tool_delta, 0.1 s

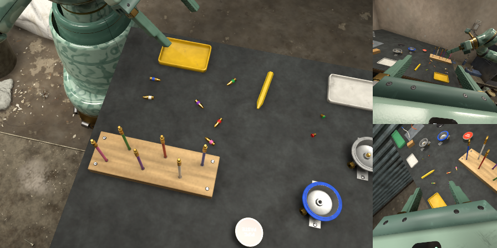R -14 438 378, 65 69 -32, -60 21 -78, 68. L 149 387 624, -19 10 -98, -98 -6 19, 110. Camera 627, 0 92 40, 100 0 0

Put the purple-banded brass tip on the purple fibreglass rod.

R499504516493490551460 L500500500
